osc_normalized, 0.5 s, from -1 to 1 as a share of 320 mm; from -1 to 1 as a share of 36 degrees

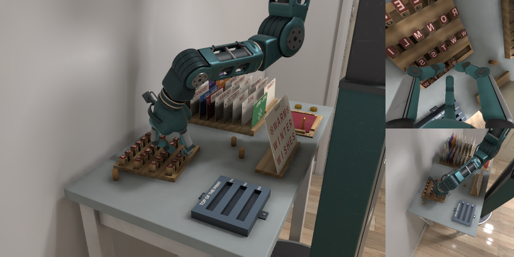R 260 262 59, 11 -39 -91, -71 -67 20, 24, tips 0 -21 152, 18 10 153, -18 10 153. Base. Camera -238 854 472, 55 -72 -43, -80 -60 -1

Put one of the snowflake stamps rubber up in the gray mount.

[0.000, 0.001, -0.050, 0.000, 0.000, 0.000, 0.68, 0.000, 0.003, 0.000, -0.005, -0.003, 0.000, 0.005, -0.003, 0.000, 0.000, 0.000, 0.000]
